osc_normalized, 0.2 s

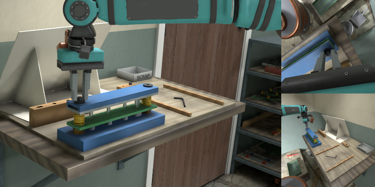R 315 596 147, 0 0 -100, -6 100 0, 19. Base. Camera -734 896 493, 87 -39 -29, -39 -92 7

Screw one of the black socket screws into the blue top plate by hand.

[0.000, 0.000, 0.000, -0.001, 0.001, 0.644, 0.65, 0.000, 0.000, 0.000]
